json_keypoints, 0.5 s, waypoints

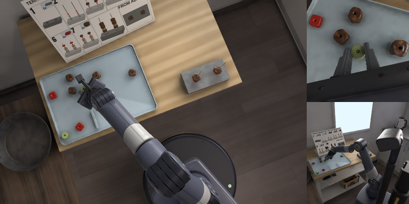R 686 67 851, 58 20 -79, 32 -95 0, 26. Base. Camera 360 -41 1869, 10 -7 -99, -66 -75 -1
{"arm": {"points": [615.8, 42.9, 945.4, 678.4, 88.5, 850.8, 693.3, 44.9, 850.9]}, "base": [0.0, 0.0, 0.000]}

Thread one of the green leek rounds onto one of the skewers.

{"arm": {"points": [587.5, 6.5, 1023.5, 652.3, 48.1, 928.8, 664.6, 5.8, 929.0]}, "base": [0.0, 0.1, 0.000]}
